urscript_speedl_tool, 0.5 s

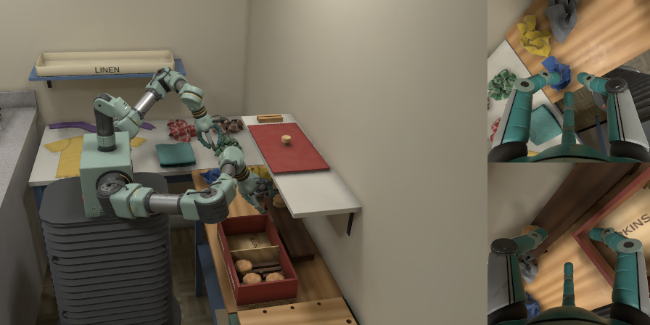R 115 1015 1520, 53 84 12, -73 53 -43, 75, tips 0 -46 146, 40 23 147, -39 23 146. L -87 925 1808, 37 93 4, 12 0 -99, 32, tips 0 24 146, 21 -12 146, -20 -12 146. Base. Camera 1156, 2 49 87, 100 -4 0

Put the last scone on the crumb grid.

speedl(in_tool([-0.114, -0.090, 0.082, 0.14, 0.02, 0.32]), a=5) # right
rq_move(119) # right
set_thumb([0.000, 0.000, 0.000]) # right
set_index([0.000, 0.000, 0.000]) # right
set_middle([0.000, 0.000, 0.000]) # right
speedl(in_tool([0.000, -0.001, 0.000, 0.00, 0.00, 0.00]), a=5) # left
rq_move(198) # left
set_thumb([0.000, 0.000, 0.000]) # left
set_index([0.000, 0.000, 0.000]) # left
set_middle([0.000, 0.000, 0.000]) # left
set_base([0.000, 0.000, 0.000])
